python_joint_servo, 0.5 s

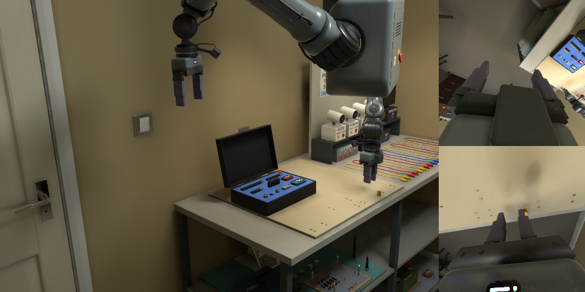R joints 29 81 -126 117 8 -35 -67, 19 -401 93, 0 -1 -100, -38 -93 1, 29. L joints -38 136 45 113 -72 30 149, 448 291 545, 0 0 -100, 0 -100 0, 94. Torso joints 749. Base. Camera -228 1445 803, 43 -85 -29, -90 -44 -4
right.servo_j([0.498, 1.414, -2.192, 2.039, 0.141, -0.608, -1.174])
right.gripper.move(0.029)
left.servo_j([-0.667, 2.369, 0.787, 1.974, -1.260, 0.523, 2.605])
left.gripper.move(0.094)
torso.move(0.749)
base.move(0.000, 0.000, 0.000)

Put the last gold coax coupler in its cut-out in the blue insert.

right.servo_j([0.382, 1.360, -2.218, 1.920, 0.295, -0.537, -1.207])
left.servo_j([-0.667, 2.369, 0.788, 1.975, -1.260, 0.523, 2.606])
